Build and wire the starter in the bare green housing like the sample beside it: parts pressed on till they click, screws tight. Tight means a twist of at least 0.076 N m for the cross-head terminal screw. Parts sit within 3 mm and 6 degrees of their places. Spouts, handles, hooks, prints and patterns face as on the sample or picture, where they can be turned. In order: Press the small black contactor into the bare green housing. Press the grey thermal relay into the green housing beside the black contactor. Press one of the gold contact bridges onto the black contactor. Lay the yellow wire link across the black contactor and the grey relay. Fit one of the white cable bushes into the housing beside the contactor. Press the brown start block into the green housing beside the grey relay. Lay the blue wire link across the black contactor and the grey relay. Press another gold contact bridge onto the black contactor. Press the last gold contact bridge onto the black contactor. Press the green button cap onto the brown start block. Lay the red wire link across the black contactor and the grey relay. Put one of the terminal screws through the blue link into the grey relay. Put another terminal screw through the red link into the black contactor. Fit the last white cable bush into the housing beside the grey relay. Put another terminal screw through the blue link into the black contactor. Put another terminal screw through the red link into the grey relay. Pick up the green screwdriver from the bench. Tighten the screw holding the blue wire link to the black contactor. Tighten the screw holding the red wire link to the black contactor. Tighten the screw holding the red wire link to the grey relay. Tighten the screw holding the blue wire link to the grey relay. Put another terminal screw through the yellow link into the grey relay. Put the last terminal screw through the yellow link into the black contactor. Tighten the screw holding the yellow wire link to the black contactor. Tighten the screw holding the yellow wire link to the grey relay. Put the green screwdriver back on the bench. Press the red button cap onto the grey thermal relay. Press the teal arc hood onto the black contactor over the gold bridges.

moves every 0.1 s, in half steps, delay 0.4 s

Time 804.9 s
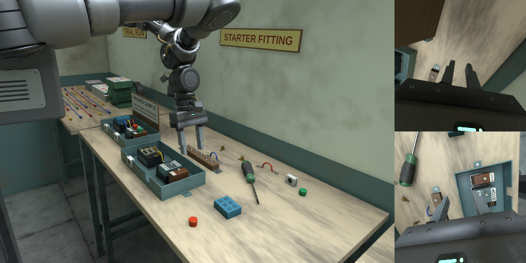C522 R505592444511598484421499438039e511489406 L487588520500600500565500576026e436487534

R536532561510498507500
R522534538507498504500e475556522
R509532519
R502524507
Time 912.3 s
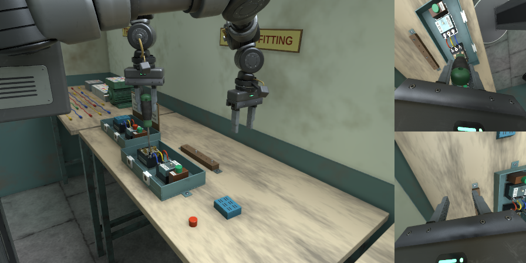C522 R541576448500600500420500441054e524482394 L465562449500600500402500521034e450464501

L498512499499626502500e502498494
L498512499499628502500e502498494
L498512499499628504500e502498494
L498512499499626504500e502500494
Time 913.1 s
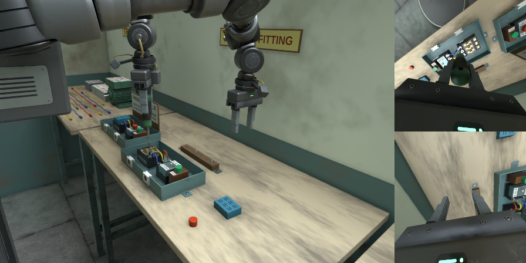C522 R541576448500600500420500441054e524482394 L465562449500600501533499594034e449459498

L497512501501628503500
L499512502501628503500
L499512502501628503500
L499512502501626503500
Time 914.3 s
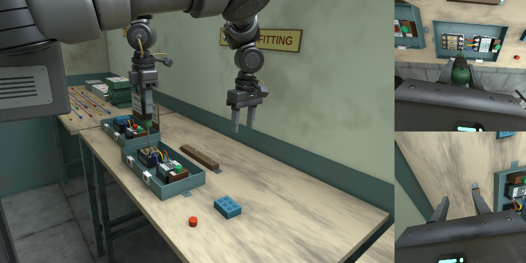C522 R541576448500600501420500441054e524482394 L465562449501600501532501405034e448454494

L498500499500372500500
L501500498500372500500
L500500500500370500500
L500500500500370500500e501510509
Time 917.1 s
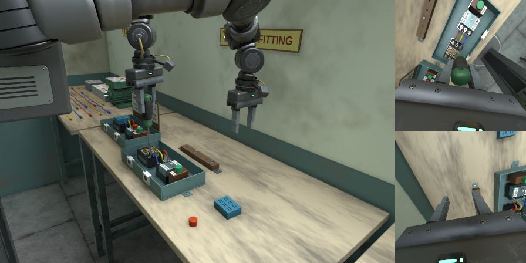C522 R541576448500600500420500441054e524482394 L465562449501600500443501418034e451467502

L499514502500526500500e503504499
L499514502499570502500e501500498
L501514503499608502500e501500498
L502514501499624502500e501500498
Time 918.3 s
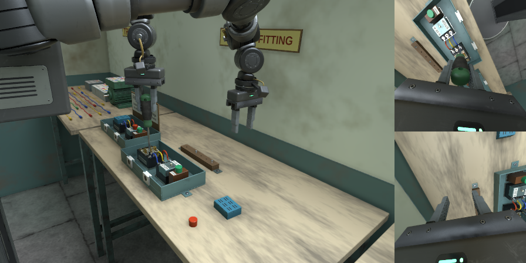C522 R541576448500600500420500441054e524482394 L465562449500600501407500536034e450463500

L498516499499626502500e504500495
L497516501499626504500e503500493
L499516502499626504500
L499516502499626504500
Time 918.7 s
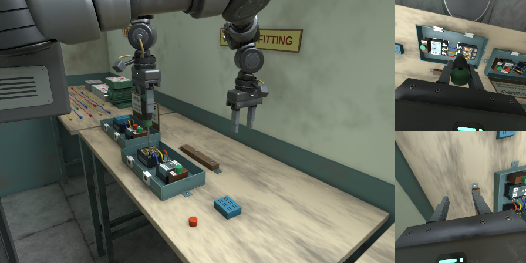C522 R541576448500600501420500441054e524482394 L465562449500600501463499593034e450461499

L497516501499626504500
L497516501499624502500
L497516501499626502500e503500491
L497514501501628503500e503494486
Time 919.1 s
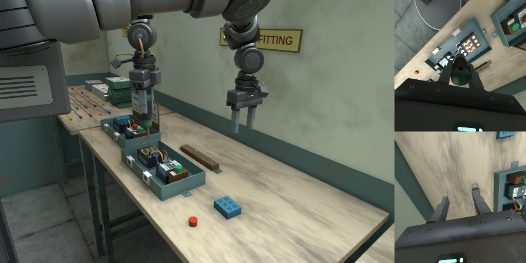C522 R541576448500600501420500441054e524482394 L465562449500600501545499589034e449459497

L498514499501626503500e505498487
L499514502501626503500e504498489
L499514502501626503500e503498491
L499514502501624503500e503500491
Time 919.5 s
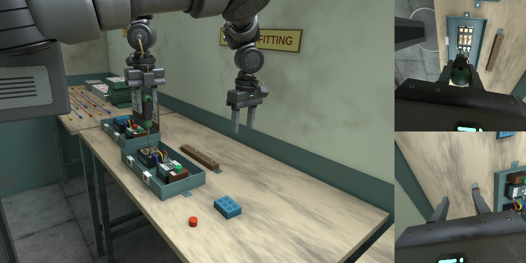C522 R541576448500600500420500441054e524482394 L465563449500600501596499526034e449457496

L499514502501608503500e505504493
L499514502499580502500e504504495
L499514502499556502500
L499514502499546502500
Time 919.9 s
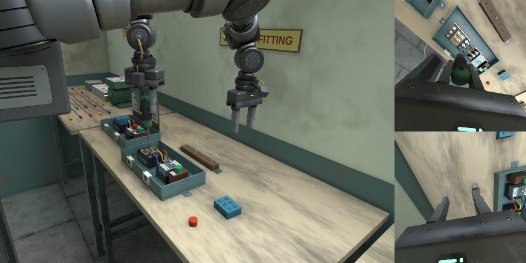C522 R541576448500600501420500441054e524482394 L465563449501600501584500445034e449455494

L499514502499544502500
L499514502499544502500
L499512502499532502500
L499510502500510500500
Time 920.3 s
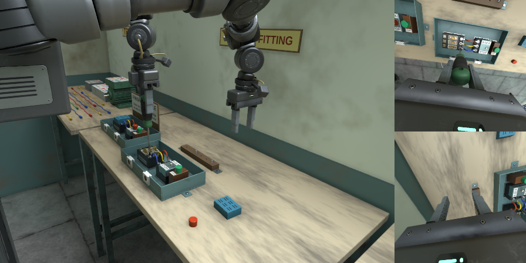C522 R541576448500600501420500441054e524482394 L465563449501600501547500412034e449454494

L502500501500494500500
hold
hold
hold
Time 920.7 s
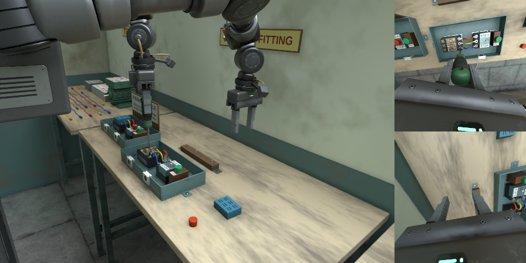C522 R541576448500600500420500441054e524482394 L465563449501600501526500403034e448453494

hold
L500490500501496498500
L500482500501484498500
L500480500501444498500
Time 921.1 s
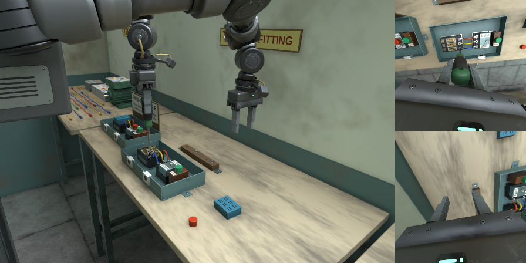C522 R541576448500600500420500441054e524482394 L465563449500600500529500404034e448454494

L498488499498402499500
L498492499498376499500e499504508
L500496500498372499500e500504506
L500496500498370499500
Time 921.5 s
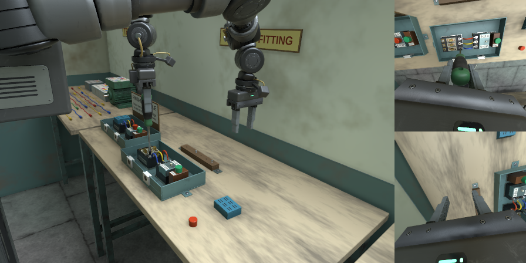C522 R541576448500600500420500441054e524482394 L465561449501600501536500407034e447452494

L500496500498372499500
L502496501498372499500e500510511
L505498504498370499500
L507500505500370500500e501508509
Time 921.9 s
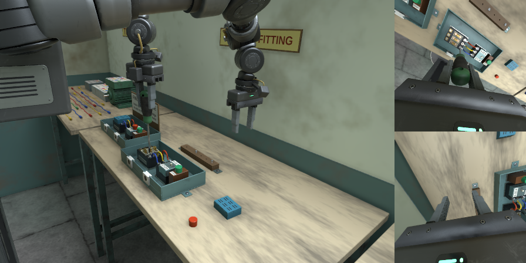C522 R541576448500600500420500441054e524482394 L465559449500600501593500463034e447453496

L510500508500370500500e501508509
L512500509500372500500e500510511
L513500511498370499500e499514515
L513500511498370499500e498514516
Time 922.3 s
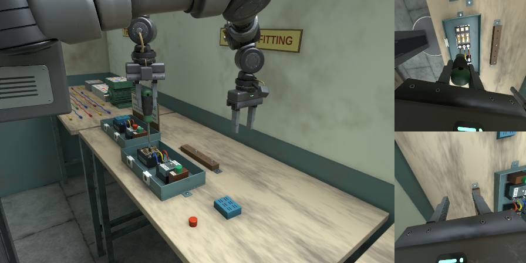C522 R541576448500600500420500441054e524482394 L466559450500600500587500549034e447455498

L514498514499370497500e499514515
L515498512500370500500e501516513
L513500511500372500500e501516513
L514500509498370499500e500516511
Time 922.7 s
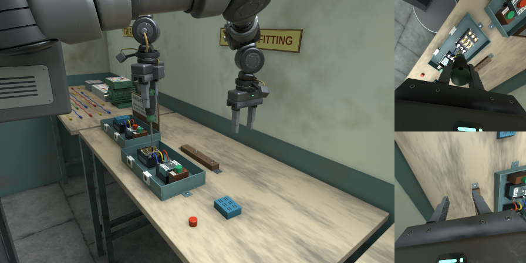C522 R541577448500600500420500441054e524482394 L468559452500600500518500598034e447458501

L512500509499370497500e500514511
L508498507498370499500e501514509
L505500504500372500500e504516508
L501500503500370500500
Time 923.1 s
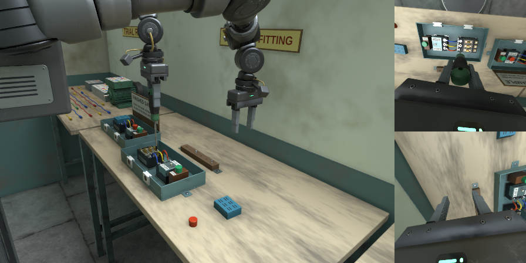C522 R541576448500600500420500441054e524482394 L471559454500600500435501576034e447461503

L500500500498370499500e502516505
L500500500498370499500
L500502500498370499500
L499502497498370499500e505516504
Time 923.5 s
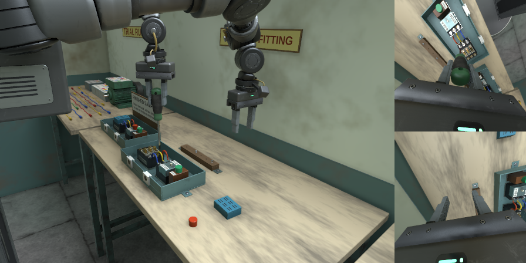C522 R541577448500600500420500441054e524482394 L473559455501600500400501498034e448464505

L498502499498378499500
L500500500500418500500
L500500500500466500500
hold
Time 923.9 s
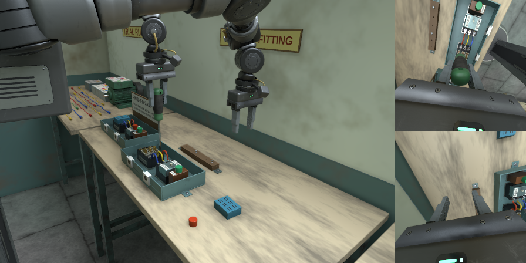C522 R541576448500600500420500441054e524482394 L473559455501600500438501421034e448467506

hold
L498500499500500500500
hold
hold
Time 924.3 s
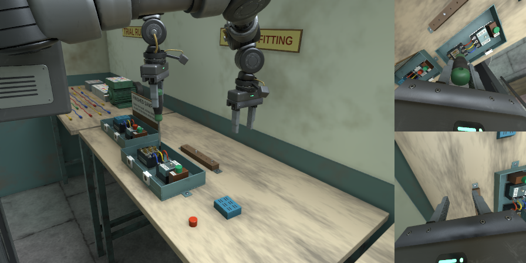C522 R541577448500600500420500441054e524482394 L473559455501600501481501402034e449469507

L500506500500504500500
L499512497499508502500
L499516497499510502500
L498516499500516500500
L498510499500554500500e501498498
L498510499500596500500e500492496
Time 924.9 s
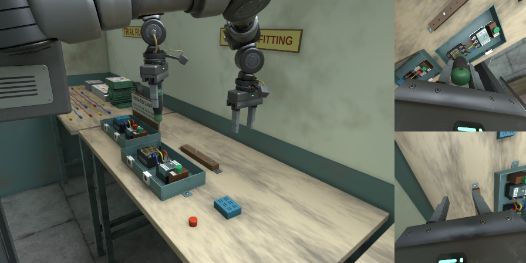C522 R541576448500600500420500441054e524482394 L473560455501600500479501402034e449470507

L500510500500622500500e498488495
L500510500499628502500
L500510500499630502500
L500510500499630502500
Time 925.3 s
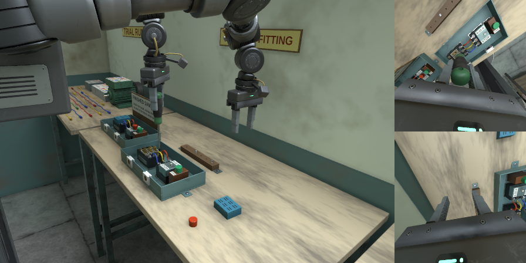C522 R541576448500600500420500441054e524482394 L473562455501600500456501410034e449469506

L498510499500628500500e500492496
L498510499500628500500e500490496
L498510499499630502500e500490494
L500510500499628502500e501492492
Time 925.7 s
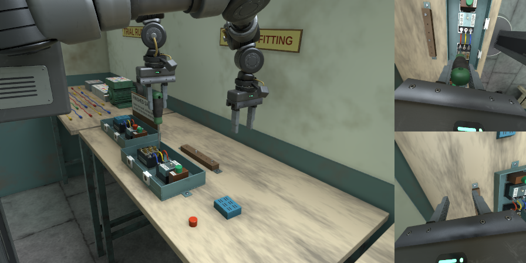C522 R541576448500600500420500441054e524482394 L473562455501600500403501475034e449466505

L500510500499628502500e500492494
L498510499499628502500e501492492
L498510499499630502500e502492490
L498510499499628502500e501490485
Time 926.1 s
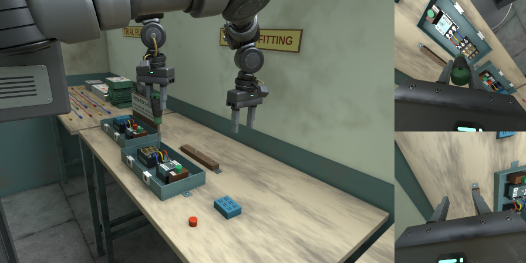C522 R541576448500600500420500441054e524482394 L473562455501600500418501558034e448463503

L498510499499628502500
L498510499499630502500
L498510499499630502500
L498510499501622503500e503492486
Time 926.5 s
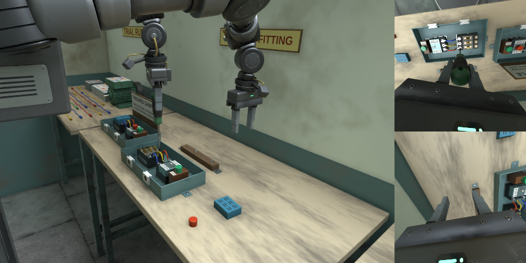C522 R541576448500600500420500441054e524482394 L473562455501600500491500600034e448460501

L498510499499596502500e502494488
L498510499499566502500e502494490
L498510499499548502500
L498510499499544502500
